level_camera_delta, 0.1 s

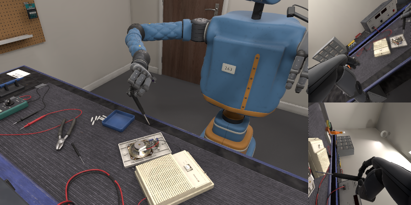R -72 357 576, -44 47 -76, 49 -58 -65, 0, tips 17 38 107, 25 60 109, 6 45 63, -14 43 57. L 402 268 532, 0 100 0, 55 0 83, 96, tips 17 13 122, 29 -106 123, 6 -107 125, -18 -107 121. Camera 548, 0 55 83, 100 0 0

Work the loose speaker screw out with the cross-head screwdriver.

R516497490501487513500t503513493i499488493r500499501 L500500500
